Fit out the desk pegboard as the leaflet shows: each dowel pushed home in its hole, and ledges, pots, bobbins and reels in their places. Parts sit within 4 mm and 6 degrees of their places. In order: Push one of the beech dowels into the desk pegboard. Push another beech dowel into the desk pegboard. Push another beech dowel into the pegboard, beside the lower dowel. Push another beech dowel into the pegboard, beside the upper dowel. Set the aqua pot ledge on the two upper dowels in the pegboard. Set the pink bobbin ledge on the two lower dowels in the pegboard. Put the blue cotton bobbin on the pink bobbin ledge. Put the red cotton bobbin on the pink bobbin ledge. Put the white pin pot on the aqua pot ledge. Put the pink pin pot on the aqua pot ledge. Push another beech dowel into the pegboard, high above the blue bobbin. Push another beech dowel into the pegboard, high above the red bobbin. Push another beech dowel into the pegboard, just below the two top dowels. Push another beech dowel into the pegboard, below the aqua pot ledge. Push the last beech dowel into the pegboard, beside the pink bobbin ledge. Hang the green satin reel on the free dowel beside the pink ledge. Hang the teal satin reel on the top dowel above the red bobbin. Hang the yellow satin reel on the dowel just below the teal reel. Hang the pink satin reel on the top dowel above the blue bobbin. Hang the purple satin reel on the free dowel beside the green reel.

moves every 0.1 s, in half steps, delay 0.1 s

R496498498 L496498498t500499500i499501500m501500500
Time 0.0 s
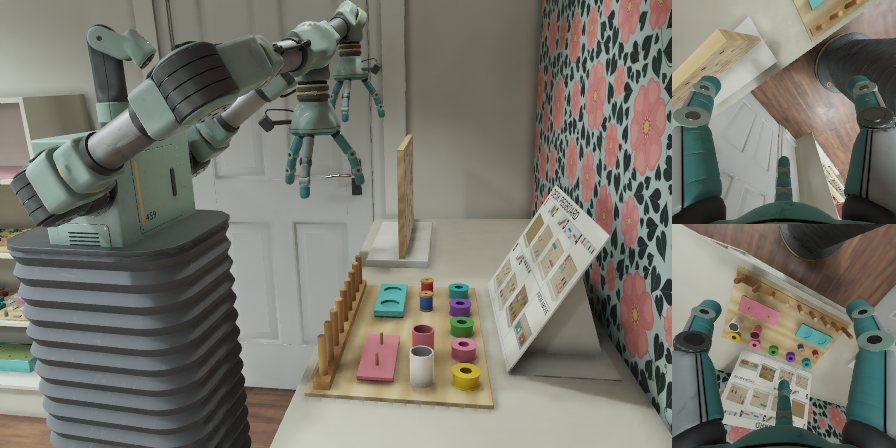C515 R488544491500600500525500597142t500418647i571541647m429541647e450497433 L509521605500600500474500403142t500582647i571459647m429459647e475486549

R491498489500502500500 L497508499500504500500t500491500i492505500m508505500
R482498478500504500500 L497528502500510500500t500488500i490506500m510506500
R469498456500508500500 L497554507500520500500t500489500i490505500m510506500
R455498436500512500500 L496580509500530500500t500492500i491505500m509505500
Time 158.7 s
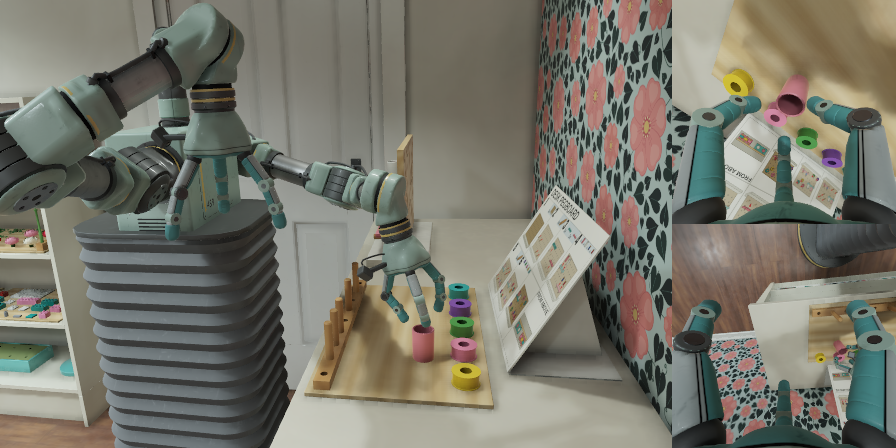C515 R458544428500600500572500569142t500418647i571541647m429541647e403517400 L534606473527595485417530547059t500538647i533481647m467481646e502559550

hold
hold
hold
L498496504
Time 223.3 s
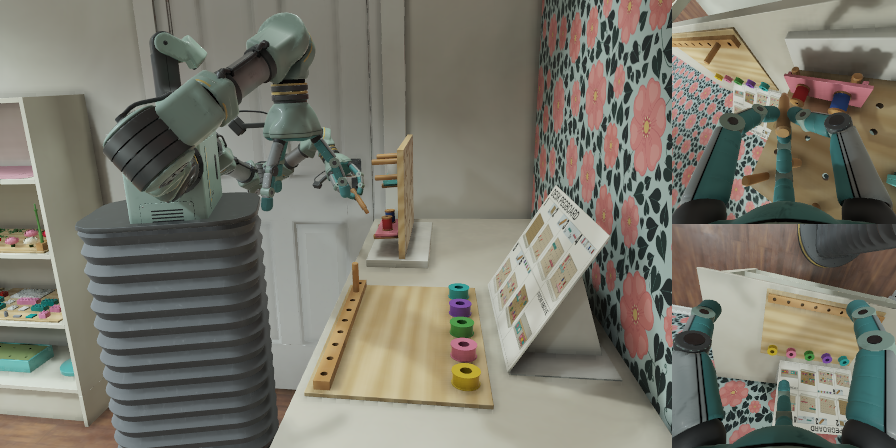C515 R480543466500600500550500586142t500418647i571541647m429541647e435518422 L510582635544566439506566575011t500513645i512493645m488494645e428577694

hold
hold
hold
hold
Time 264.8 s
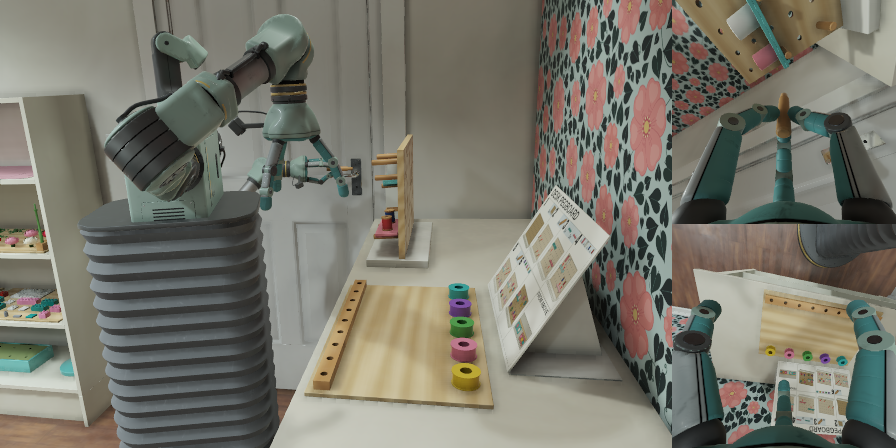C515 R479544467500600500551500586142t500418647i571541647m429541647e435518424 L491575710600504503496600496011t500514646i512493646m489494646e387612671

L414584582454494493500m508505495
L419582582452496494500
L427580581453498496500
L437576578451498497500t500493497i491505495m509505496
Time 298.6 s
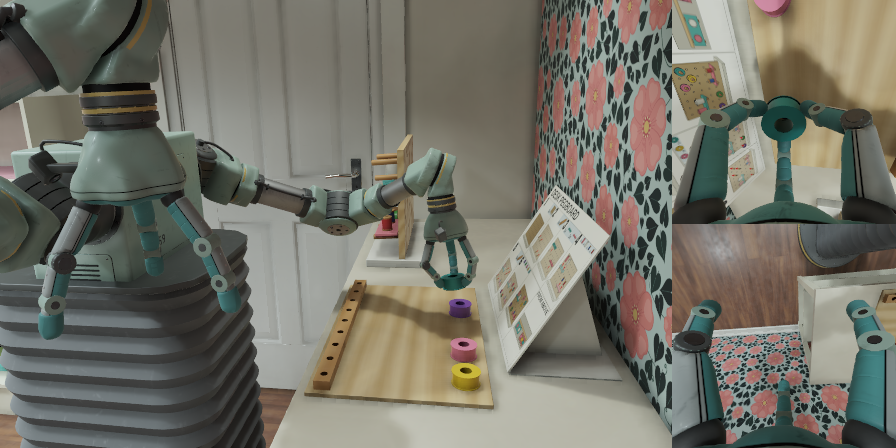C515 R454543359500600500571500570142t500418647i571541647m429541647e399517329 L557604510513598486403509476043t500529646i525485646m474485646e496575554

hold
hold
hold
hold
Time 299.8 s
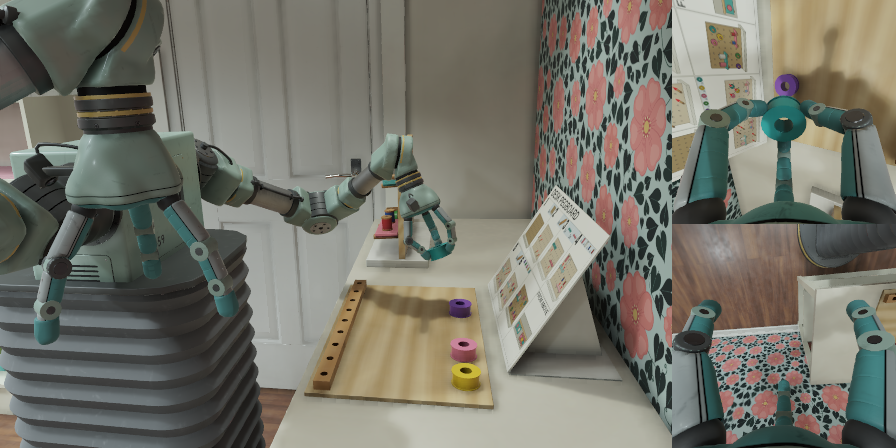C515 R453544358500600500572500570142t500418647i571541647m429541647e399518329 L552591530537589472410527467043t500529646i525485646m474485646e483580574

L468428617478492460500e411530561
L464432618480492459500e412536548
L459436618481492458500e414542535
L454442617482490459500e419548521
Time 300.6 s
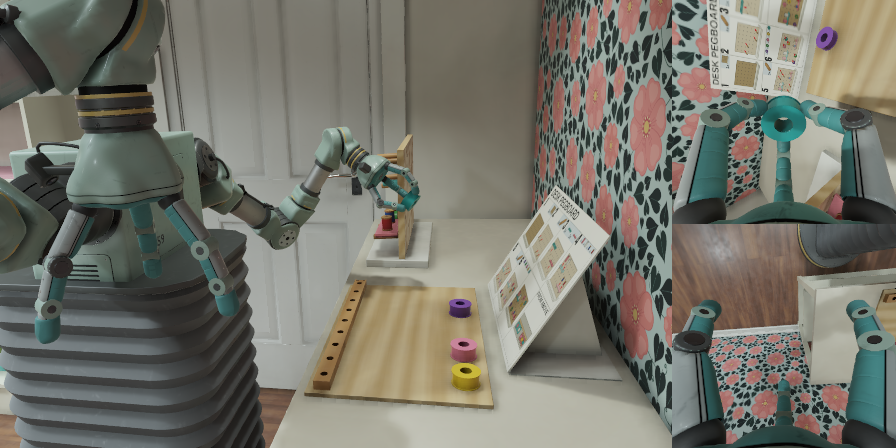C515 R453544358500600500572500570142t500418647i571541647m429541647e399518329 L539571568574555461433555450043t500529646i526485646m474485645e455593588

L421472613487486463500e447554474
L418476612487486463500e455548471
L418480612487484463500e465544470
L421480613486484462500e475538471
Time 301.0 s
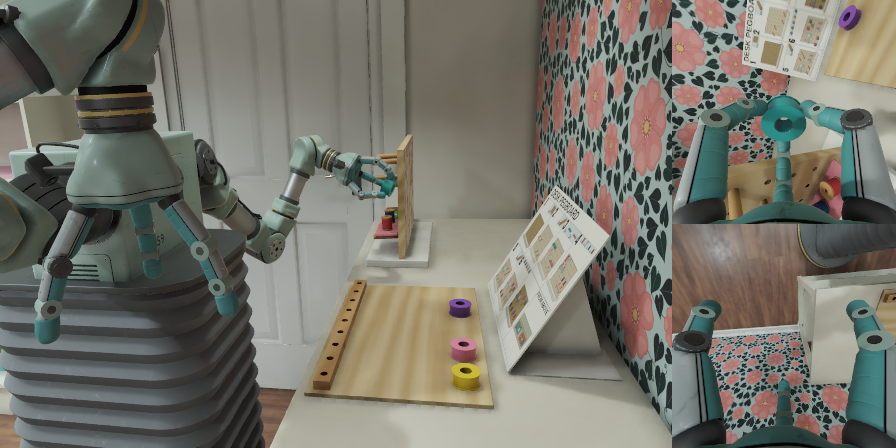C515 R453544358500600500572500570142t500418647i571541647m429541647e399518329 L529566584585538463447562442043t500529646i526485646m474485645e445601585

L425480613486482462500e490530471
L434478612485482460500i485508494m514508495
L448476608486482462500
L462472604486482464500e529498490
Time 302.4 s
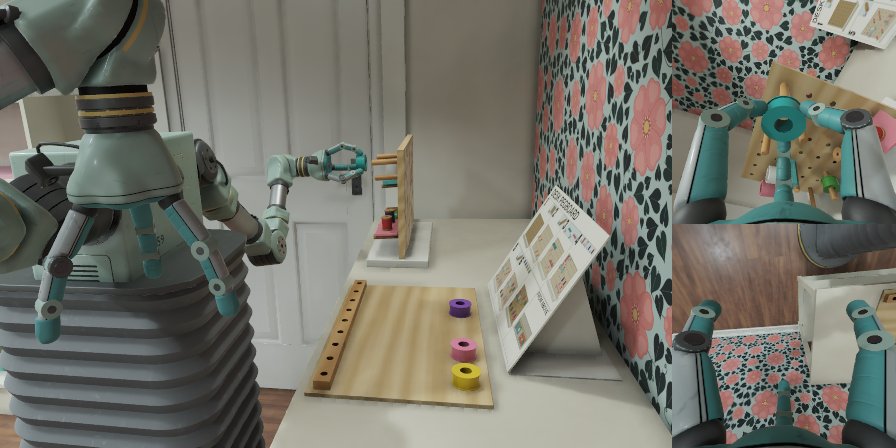C515 R453544358500600500572500570142t500418647i571541647m429541647e399518329 L513557622598495479487565425043t500529646i525485646m474485646e447604581

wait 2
L497498495500498500500
L497498490499496498500
L496498489499494498500
L496496489
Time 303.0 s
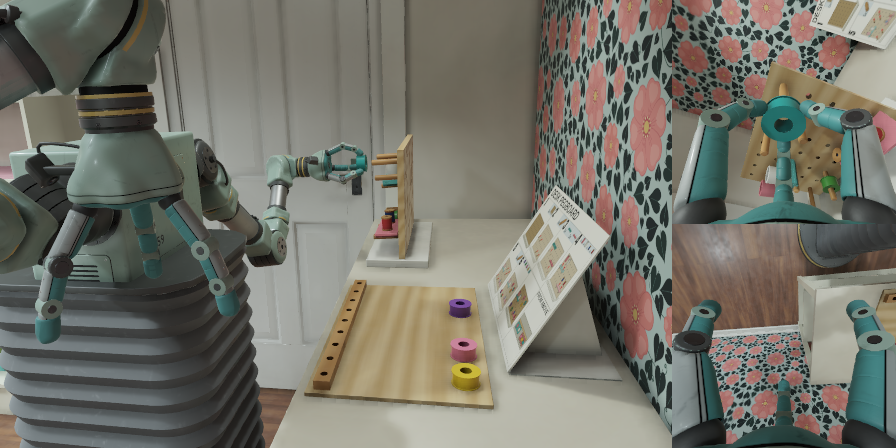C515 R453544358500600500572500570142t500418647i571541647m429541647e399518329 L513557621598495479487565425043t500529646i525485646m474485646e447605581

hold
L497498495
hold
hold
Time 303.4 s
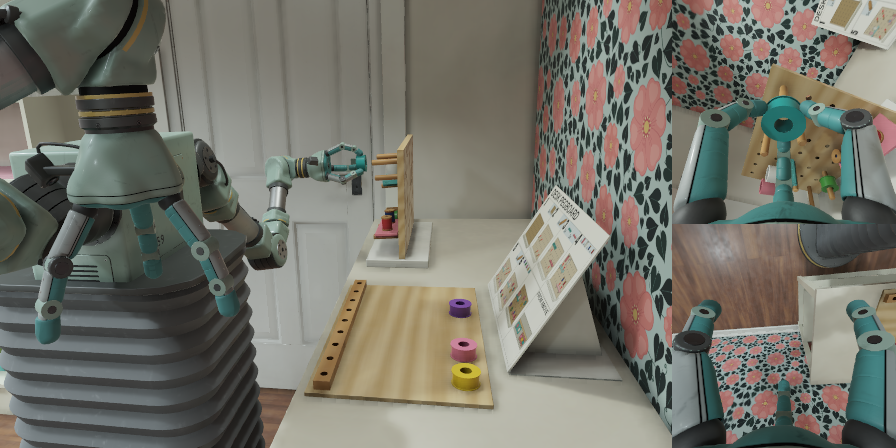C515 R453544358500600500572500570142t500418647i571541647m429541647e399518329 L513557620598495481489564424043t500529646i525485646m474485646e447606579

hold
L502496499
L509496499
L515496498
L521496497500498500500
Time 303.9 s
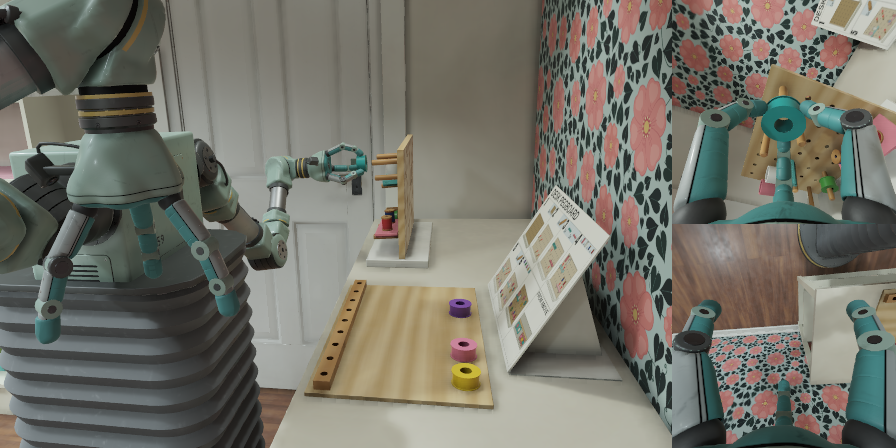C515 R453544358500600500572500570142t500418647i571541647m429541647e399518329 L514557619598495481489564424043t500529646i525485646m474485646e448606579

L527496495
L534496494e533492489
L540496492e538490489
L543496493e541488487
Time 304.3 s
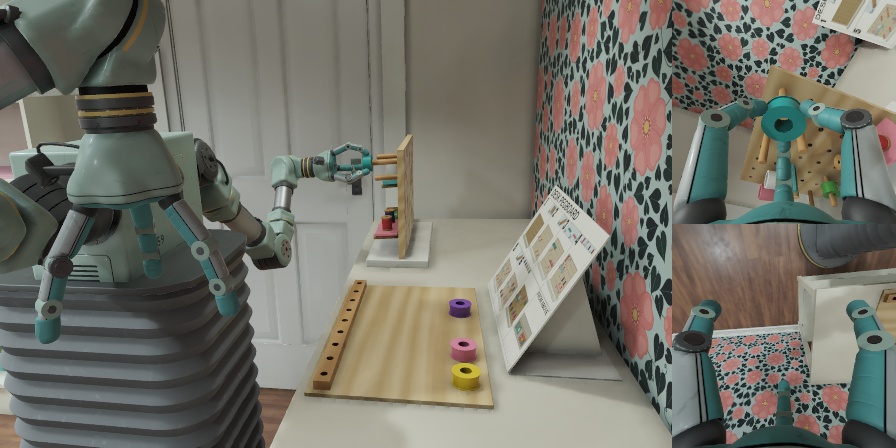C515 R453544358500600500572500570142t500418647i571541647m429541647e399518329 L518557619598495482490564424043t500529646i525485646m474485646e451605577

L545496494e539488488
L544496495e537488487
L536498494e531490489
L526498496e524492490
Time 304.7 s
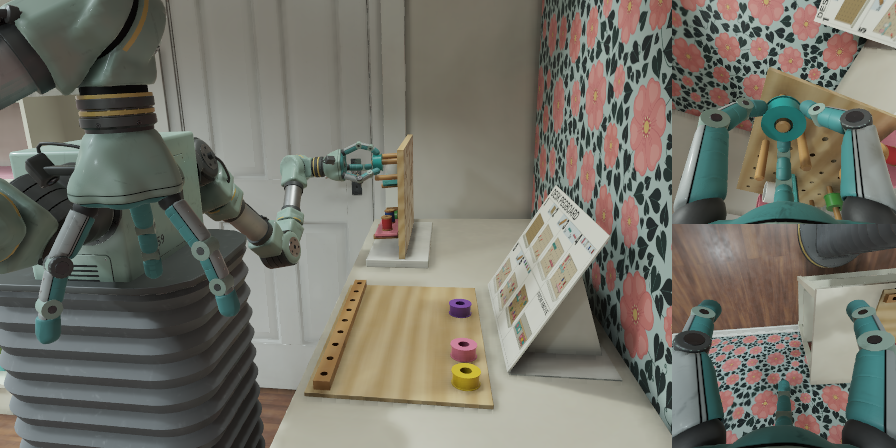C515 R453544358500600500572500570142t500418647i571541647m429541647e399518329 L526556618598495482489564424043t500529646i525485646m474485646e457603575

L515498498
L506498499
hold
hold
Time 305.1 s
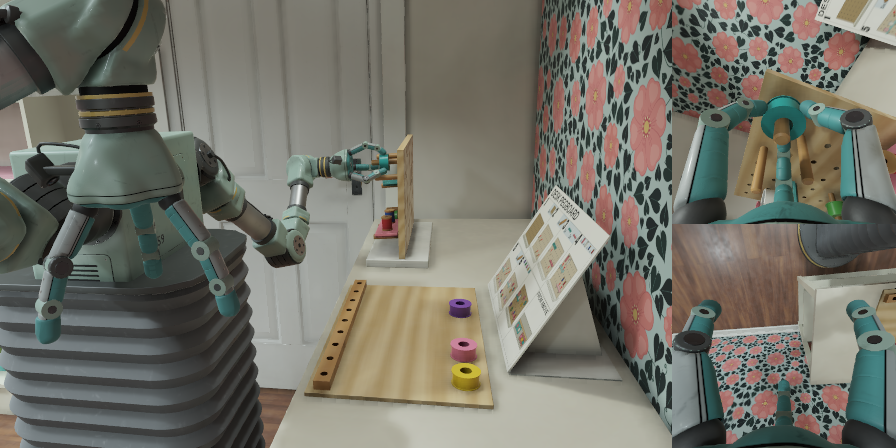C515 R453544358500600500572500570142t500418647i571541647m429541647e399518329 L530557617598495482490564424043t500529646i525485646m474485646e460603574

hold
Lt500494498i492504497m507504498
Lt500499500i499500500m501500500
L496498500t500502500i501499500m499499500
Lt500503500i502499500m498499500
Lt500504500i503499500m497498500
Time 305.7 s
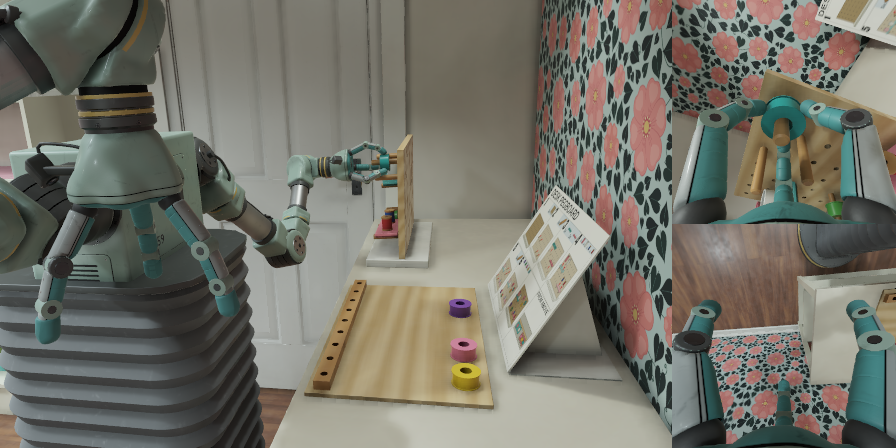C515 R453544358500600500572500570142t500418647i571541647m429541647e399518329 L530557617598495482490564424045t500530646i526484646m473484646e460603574

Lt500508500i507496500m493496500
Lt500516500i514492500m486492500
Lt500517500i515492500m486492500
hold
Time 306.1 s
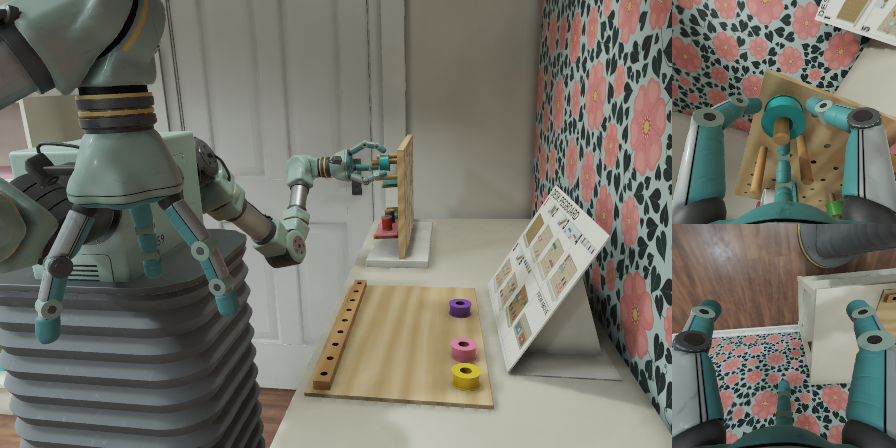C515 R453544358500600500572500570142t500418647i571541647m429541647e399518329 L529557617598495482490564424063t500540646i534480646m466480646e460603574

Li506497500
Lm497499500
hold
L494496501
L485498502
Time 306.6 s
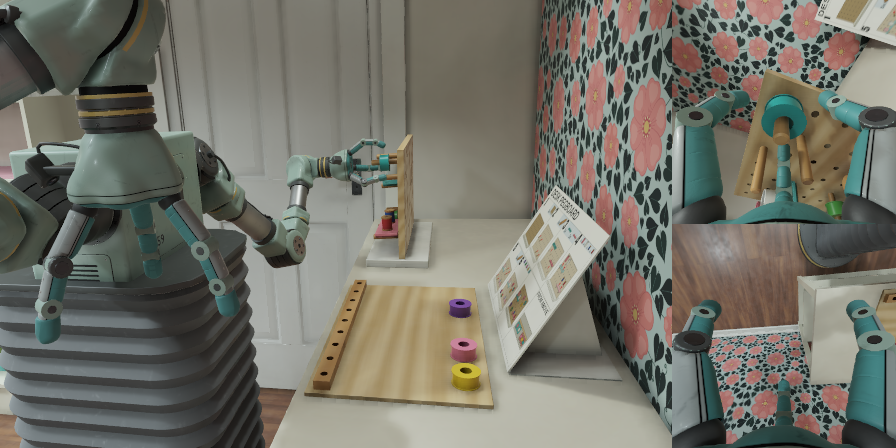C515 R453544358500600500572500570142t500418647i571541647m429541647e399518329 L529557617598495482490564424087t500551646i545474646m455474646e460603574

L469498502501500502500
L450502502501502502500
L441508491501504506500e449516517
L439514472504510511500e439518516
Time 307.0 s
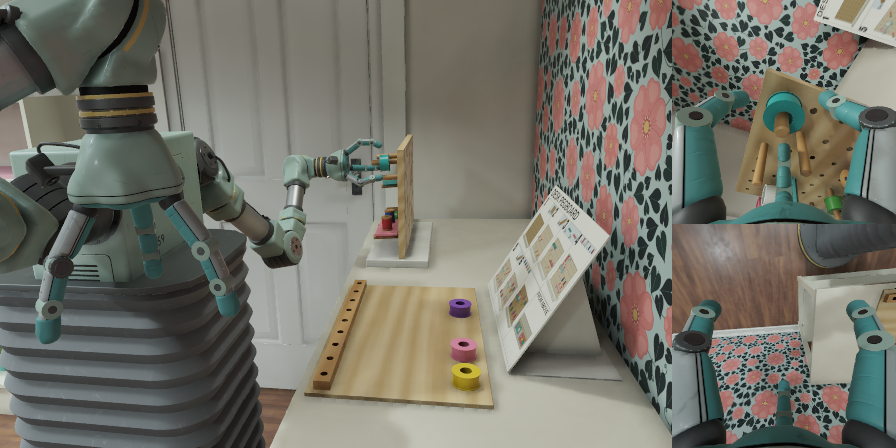C515 R453544358500600500572500570142t500418647i571541647m429541647e399518329 L526557617598495482489564424087t500551646i545474646m455474646e457604575

L450520448508516521500e434516519
L468526428510522529500e431510525
L487530412510526536500e436502529
L504530402509528539500e447492532
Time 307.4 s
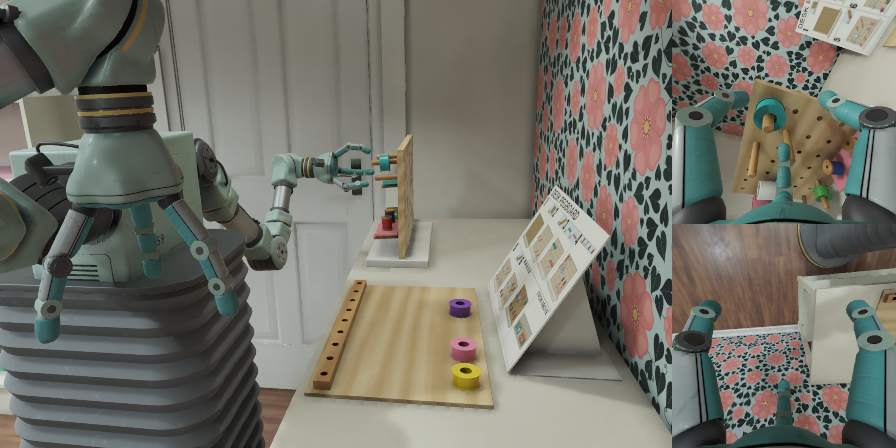C515 R453544358500600500572500570142t500418647i571541647m429541647e399518329 L517560611597505475478566428087t500552646i545474646m455474646e446607578

L518530394509528539500e463486532
L528534387509526539500e478480530
L535534381509526539500e493478527
L542536376509524539500e508472525
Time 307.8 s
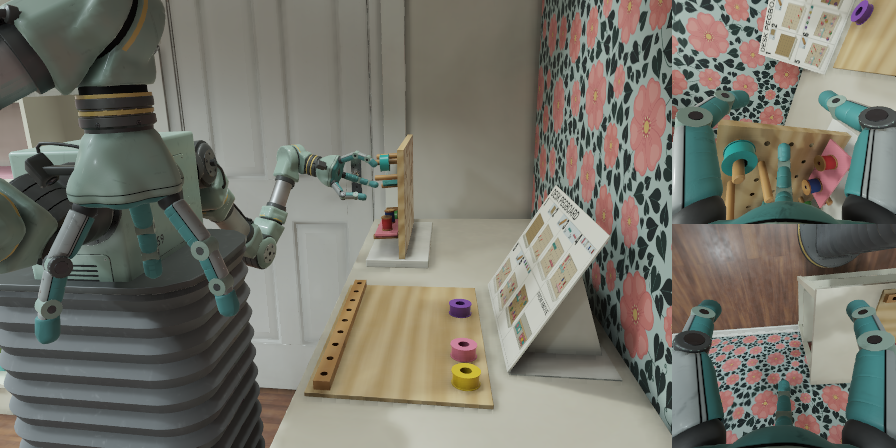C515 R453544358500600500572500570142t500418647i571541647m429541647e399518329 L519566594589527462454562437087t500552646i545474646m455474646e439605583

R497498499 L546534374510522536500e523468523
L550534374510518536500e536466521
L550532374511516533500e547462520
L550532374512514532500e559456516
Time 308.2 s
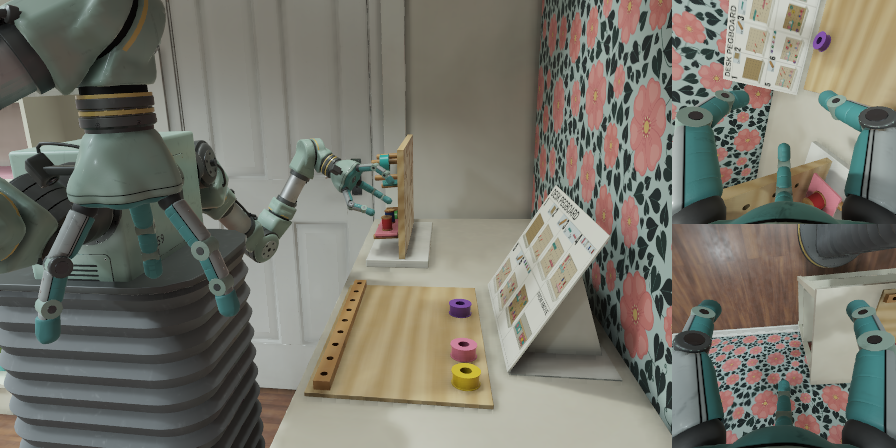C515 R453544358500600500572500570142t500418647i571541647m429541647e399518329 L526573573575547454434553447087t500552646i545474646m455474646e441600587

L547530373512512532500e569454510
L546530374513510529500e580452501
L543528374515508528500e589450493
L540528376517508527500e596452482
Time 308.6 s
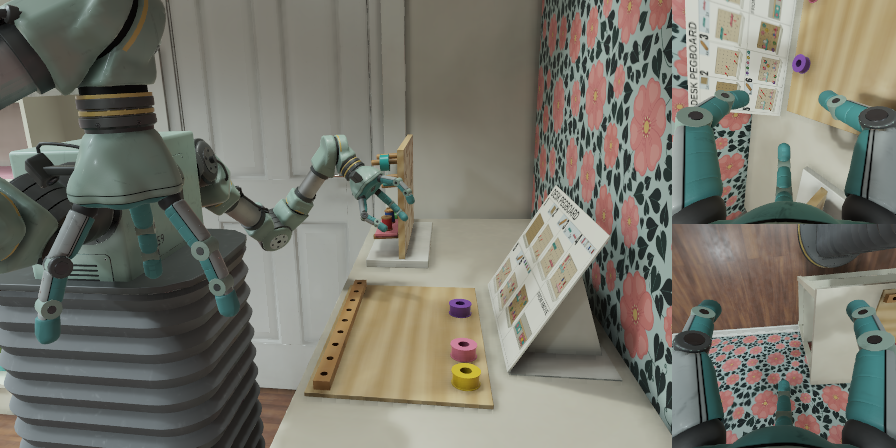C515 R453544358500600500572500570142t500418647i571541647m429541647e399518329 L534579552561564453421543456087t500552646i545474646m455474646e452593589

L538526377518508526500e604452468
L533526377519508528500e611456452
L531526374521508527500e615456435
L528528371524508528500e616458418
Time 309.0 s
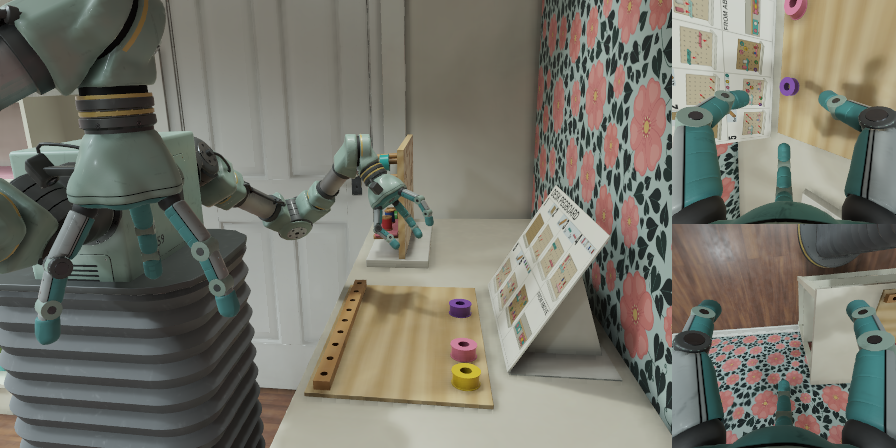C515 R453544358500600500572500570142t500418647i571541647m429541647e399518329 L540585532548577458413534463087t500552646i545474646m455474646e467585585

L525530368528510527500e616456402
L522532366531510528500e612454388
L518534363534512529500e606450378
L515534365535514530500e597450367
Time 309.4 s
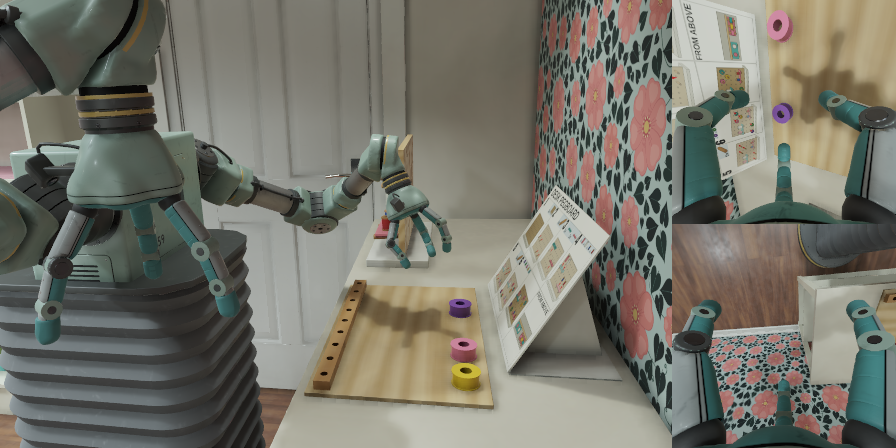C515 R453544358500600500572500570142t500418647i571541647m429541647e399518329 L544591511532589469407524472087t500552646i545474646m455474646e486578571

L511536372535516530500e584452361
L511536379534516529500e569456355
L510538384530518526500e554464353
L508540385525520522500
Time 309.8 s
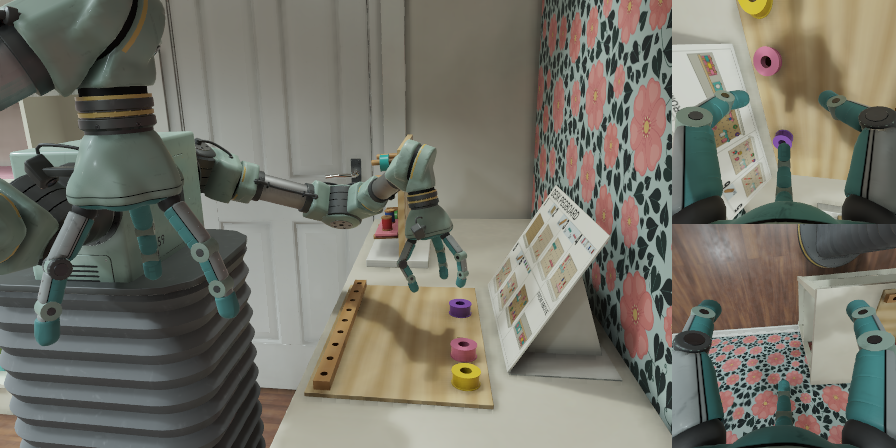C515 R453544358500600500572500570142t500418647i571541647m429541647e399518329 L546597489514598486402512484087t500552646i545474646m455474646e500570549

L508546385520522518500e526480353
L509552383514524512500e512492353
L510558384510526505500e497506355
L510562389505526501500e486516357
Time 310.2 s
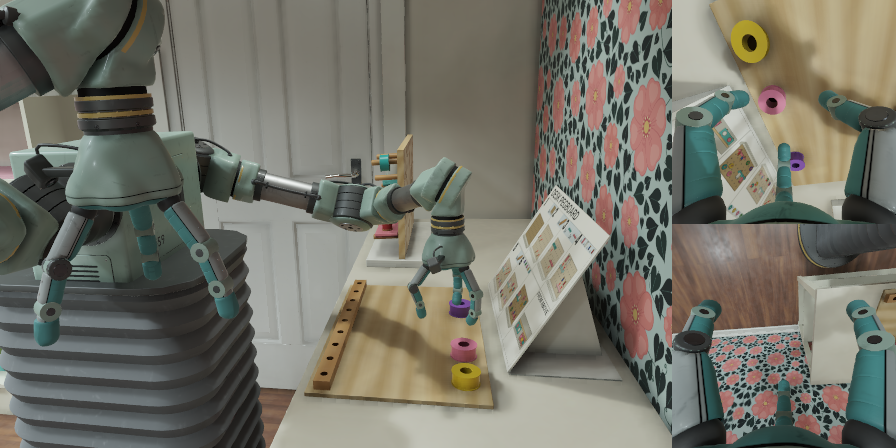C515 R453544358500600500572500570142t500418647i571541647m429541647e399518329 L547605470501600498400501496087t500552646i545474646m455474646e505566526

L509558403502524499500
L506550421500520500500
L506534448499514498500
L502518473
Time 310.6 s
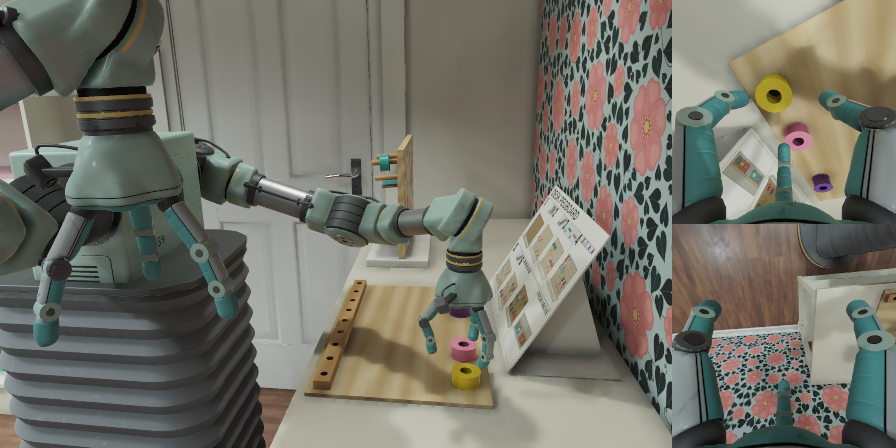C515 R453544358500600500572500570142t500418647i571541647m429541647e399518329 L549615453500600501401499510087t500552646i545474646m455474646e503568505

hold
L497500499497502499500
hold
hold
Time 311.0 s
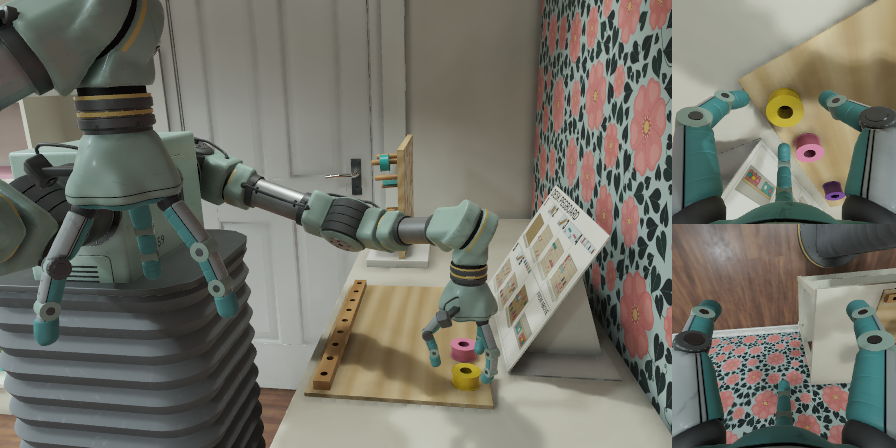C515 R453544358500600500572500570142t500418647i571541647m429541647e399518329 L550618449500600501401500514087t500552646i545474646m455474646e501568501

hold
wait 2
L497496507
L495494508
hold
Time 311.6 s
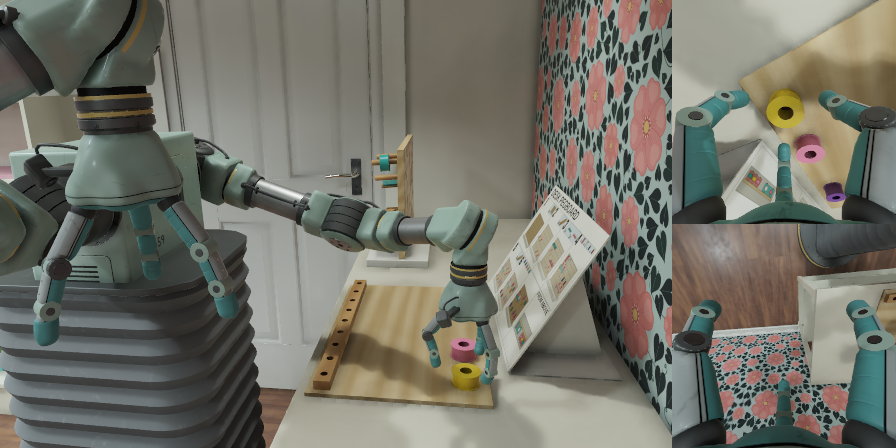C515 R453544358500600500572500570142t500418647i571541647m429541647e399518329 L550618449500600500401500514087t500552646i545474646m455474646e501568501

hold
hold
L498508504t500495500i496502500m504502500
L498520504t500488500i489506500m511506500
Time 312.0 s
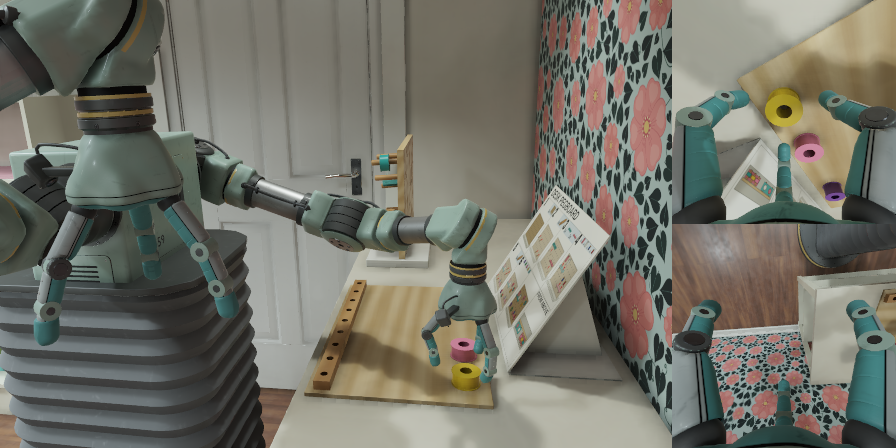C515 R453544358500600500572500570142t500418647i571541647m429541647e399518329 L549617450500600500401500514087t500551646i545474646m455474646e502568501

L496530505t500488500
L495532503t500488500i490506500m510506500
L495526503t500489500i490506500m510506500
L497518502t500493500i493504500m507504500
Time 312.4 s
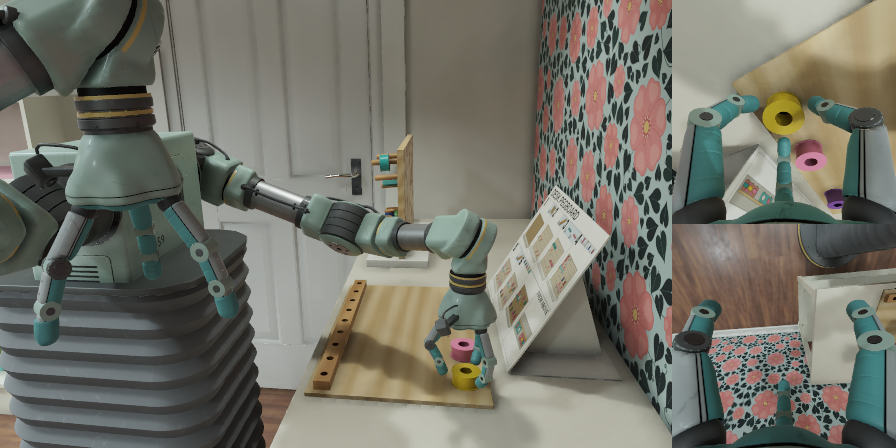C515 R453544358500600500572500570142t500418647i571541647m429541647e399518329 L549622450500600500401500514060t500537646i533481646m466481646e501570501

Lt500497499i495503499m505503499
L498498504t500498500i498501500m502501500
L496484505i497502499m503502499
L496468509500498500500t500493498i491505497m509505497
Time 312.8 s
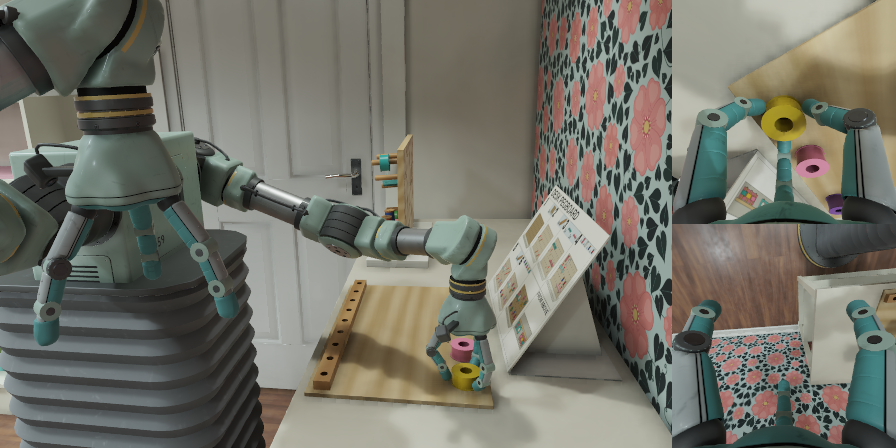C515 R453544358500600500572500570142t500418647i571541647m429541647e399518329 L549624450500600500401500514048t500532646i528484646m472484646e500571501

L496446521499492498500t500488496i485509494m515509494
L494432536498486497500t500487496i484509494m515509494
L492428552492482495500t500488496
L491434566488480491500
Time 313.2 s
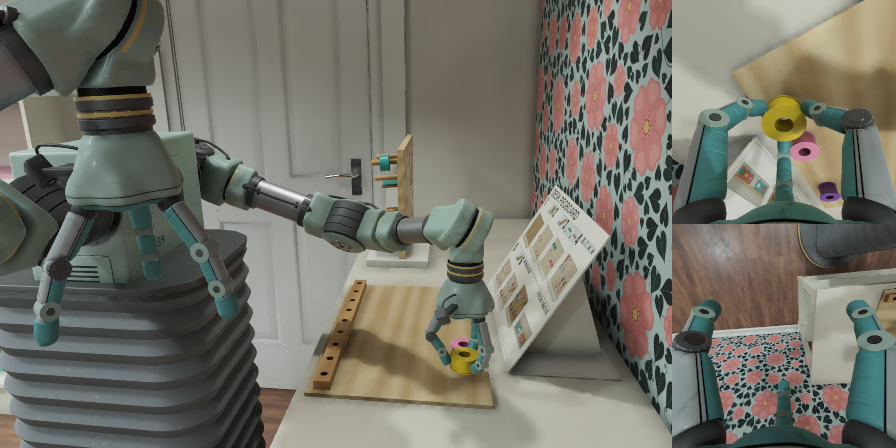C515 R453544358500600500572500570142t500418647i571541647m429541647e399518329 L549616453501600499400501509044t500530646i526485646m474485645e502570505

L491440573481478488500
L493446577476480484500
L494448583473480482500e487528618
L496448594469480479500
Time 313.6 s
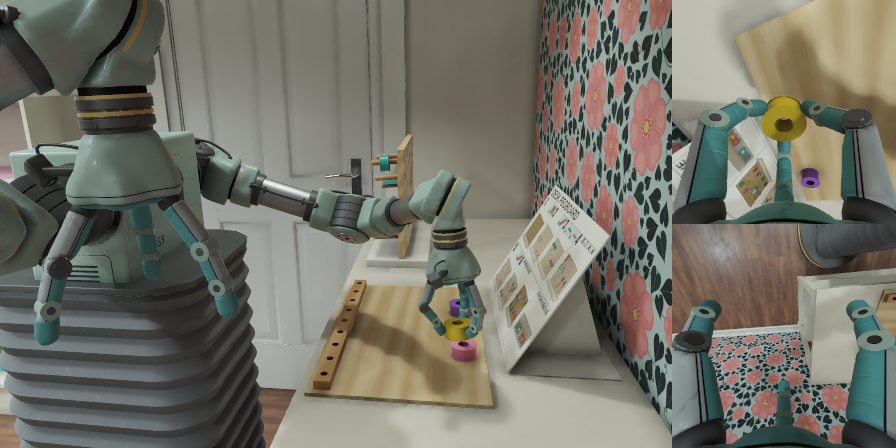C515 R453544358500600500572500570142t500418647i571541647m429541647e399518329 L549608463508599491400508499044t500530646i526485646m474485645e504571522

L497448607465480477500
L500448619462480476500
L500450628462482476500e440542632
L500452635462482476500e429544627
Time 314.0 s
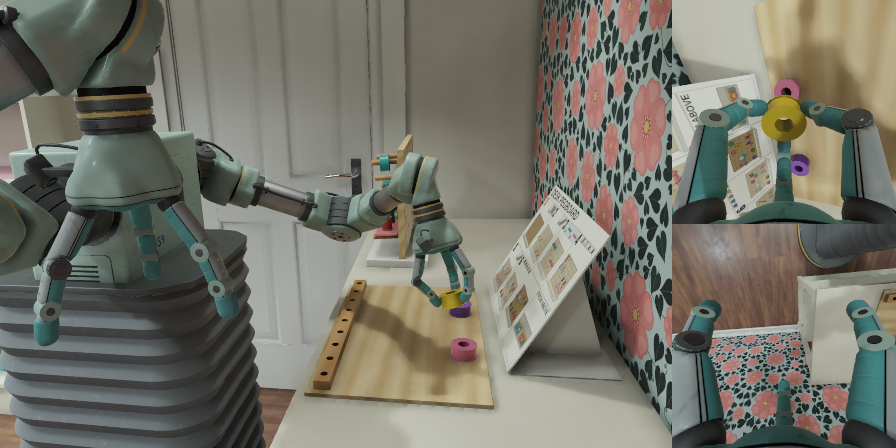C515 R453544358500600500572500570142t500418647i571541647m429541647e399518329 L549600478522594474403518485044t500530646i526485646m474485645e499576544

L496454640464484475500e420542618
L495458643467486476500e412538614
L492462645471488475500e406534608
L487464645473488474500e403530598
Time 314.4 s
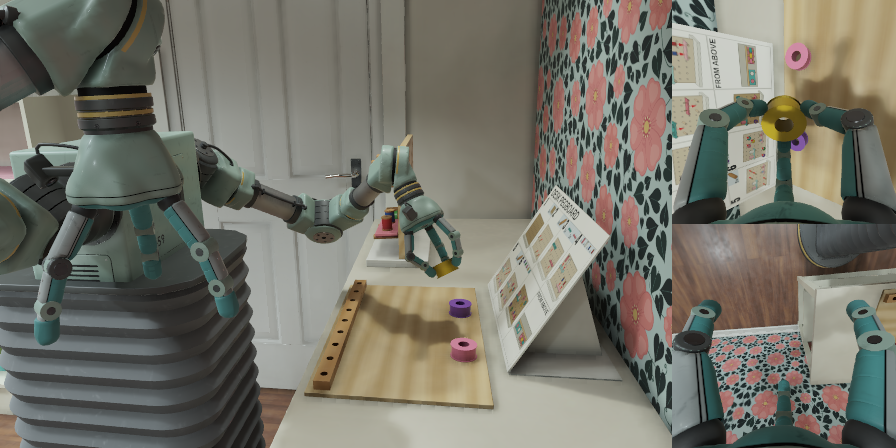C515 R453544358500600500572500570142t500418647i571541647m429541647e399518329 L550591503539581457409527470044t500530646i526485646m474485645e487583565

L481468647474488476500e398530590
L477470644477488477500e395528577
L472474643479488477500e395526566
L466474642481488476500e395526554
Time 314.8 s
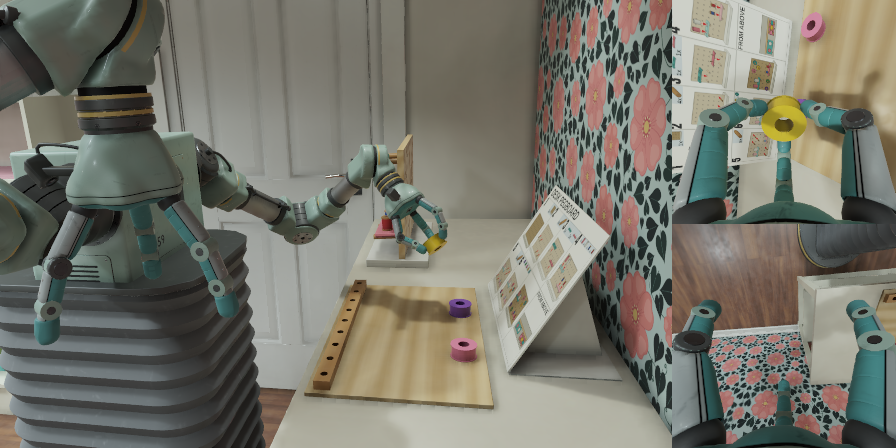C515 R453544358500600500572500570142t500418647i571541647m429541647e399518329 L548586526552568448415534459044t500530646i526485646m474485645e470588581

L462476642484486477500e396530541
L459478641484486477500e402534527
L454480640486484476500e409536515
L450482638486484476500e416538504
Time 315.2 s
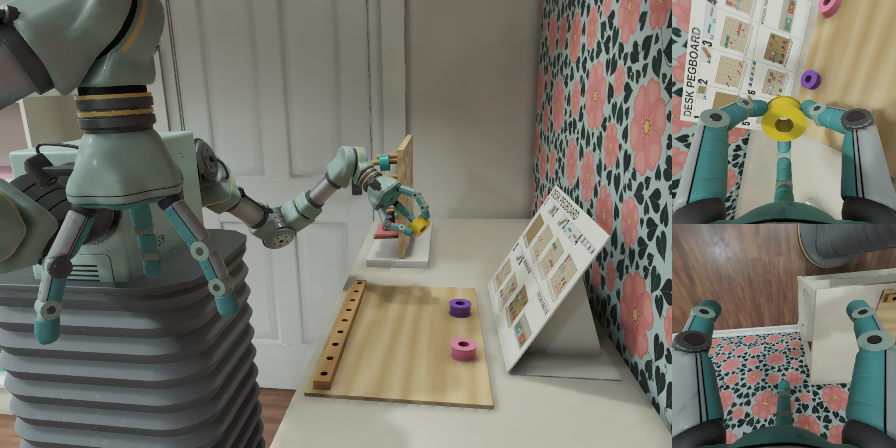C515 R453544358500600500572500570142t500418647i571541647m429541647e399518329 L544583546562557446422539451043t500530646i525485645m474485645e453593589

L447482637487482475500e422538495
L444484636487480475500e433536489
L443486635487480475500e441536484
L441486634487478475500e449534482
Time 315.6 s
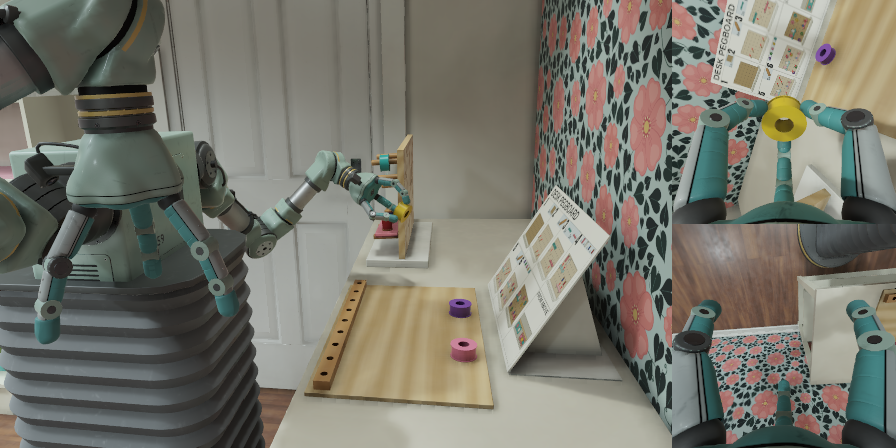C515 R453544358500600500572500570142t500418647i571541647m429541647e399518329 L536580569574543449433545441043t500530646i525485645m474485645e439599590

L440486632489476474500e459532478
L440486632488476472500e468528477
L441486631485474472500e477526477
L443484630484472470500e488522477
